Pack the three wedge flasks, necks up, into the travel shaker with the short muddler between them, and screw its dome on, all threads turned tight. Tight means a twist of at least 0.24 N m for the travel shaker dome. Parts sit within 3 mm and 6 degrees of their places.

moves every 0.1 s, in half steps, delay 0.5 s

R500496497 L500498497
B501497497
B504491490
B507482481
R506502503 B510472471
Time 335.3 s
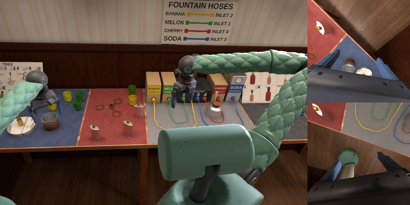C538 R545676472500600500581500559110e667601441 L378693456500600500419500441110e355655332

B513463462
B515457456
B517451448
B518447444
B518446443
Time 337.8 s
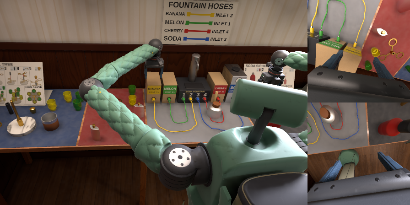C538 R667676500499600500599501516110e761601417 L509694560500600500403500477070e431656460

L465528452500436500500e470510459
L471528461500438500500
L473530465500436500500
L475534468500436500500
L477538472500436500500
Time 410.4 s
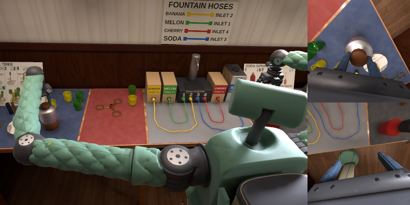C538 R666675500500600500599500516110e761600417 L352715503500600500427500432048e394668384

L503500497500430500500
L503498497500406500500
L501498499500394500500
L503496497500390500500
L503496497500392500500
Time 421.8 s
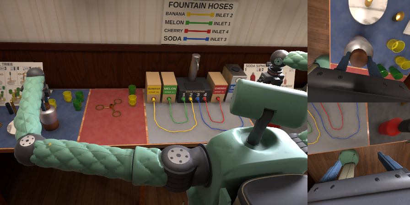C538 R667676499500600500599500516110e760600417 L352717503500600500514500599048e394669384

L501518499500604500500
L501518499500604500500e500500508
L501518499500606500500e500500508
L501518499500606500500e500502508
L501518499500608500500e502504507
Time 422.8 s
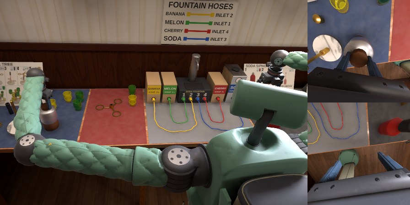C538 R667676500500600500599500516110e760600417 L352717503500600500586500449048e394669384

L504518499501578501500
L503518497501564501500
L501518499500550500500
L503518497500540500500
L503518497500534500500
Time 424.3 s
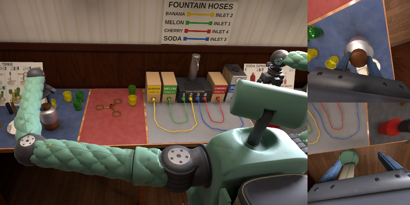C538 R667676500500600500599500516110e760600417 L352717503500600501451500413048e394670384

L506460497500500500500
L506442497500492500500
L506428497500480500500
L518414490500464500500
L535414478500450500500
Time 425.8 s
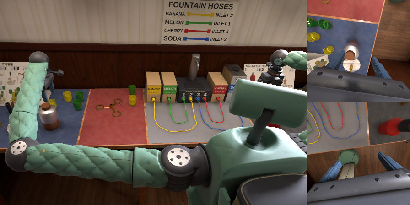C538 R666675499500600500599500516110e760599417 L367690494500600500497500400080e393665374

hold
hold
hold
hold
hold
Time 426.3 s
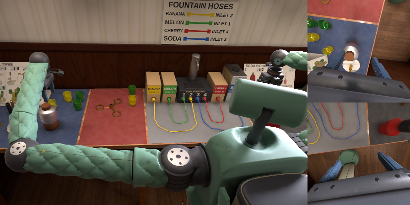C538 R666675500500600500599500516110e760600417 L367690494500600500496500400080e393665374

hold
hold
hold
hold
hold
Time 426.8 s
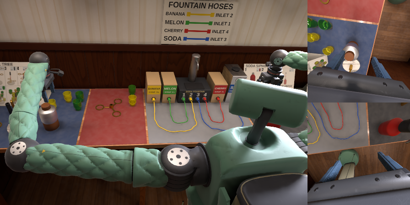C538 R666675500500600500599500516110e760599417 L367690494500600500496500400080e393665374

hold
hold
hold
hold
hold
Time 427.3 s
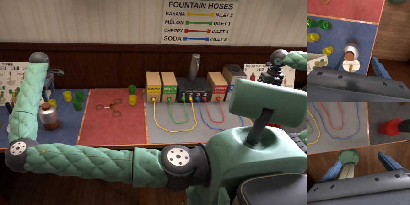C538 R666675500500600500599500516110e760599417 L367690494500600500496500400080e393665374

done
